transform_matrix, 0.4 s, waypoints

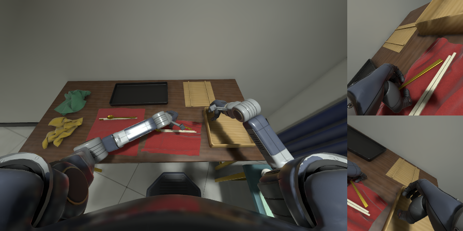R 455 -212 132, 0 15 -99, 100 -1 0, 39, tips 15 20 125, 21 74 125, 4 74 125, -13 75 122, -27 76 110. L 473 0 -1, 0 0 -100, -91 41 0, 10, tips 17 -29 107, 18 -65 108, 6 -43 75, -10 -40 66, -22 -39 60. Base. Head 0 57. Camera 103 -1 673, 54 0 -84, 0 -100 0
right matrix: 0.006 1.000 0.001 0.455 0.989 -0.006 0.147 -0.212 0.147 0.000 -0.989 0.132; gripper: 0.039; thumb: 0.015 0.020 0.125; index: 0.021 0.074 0.125; middle: 0.004 0.074 0.125; ring: -0.013 0.075 0.122; little: -0.027 0.076 0.110
left matrix: -0.414 -0.910 0.000 0.473 -0.910 0.414 0.002 0.000 -0.002 0.001 -1.000 -0.001; gripper: 0.010; thumb: 0.017 -0.029 0.107; index: 0.018 -0.065 0.108; middle: 0.006 -0.043 0.075; ring: -0.010 -0.040 0.066; little: -0.022 -0.039 0.060
base: 0.000 0.000 0.000
head: 0.002 0.999

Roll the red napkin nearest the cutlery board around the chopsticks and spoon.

right index: 0.021 0.073 0.125; middle: 0.004 0.073 0.125
left matrix: -0.414 -0.910 0.000 0.473 -0.910 0.414 0.002 0.000 -0.002 0.001 -1.000 -0.002; gripper: 0.003; thumb: 0.017 -0.034 0.107; index: 0.018 -0.060 0.108; middle: 0.006 -0.044 0.075; little: -0.021 -0.039 0.060
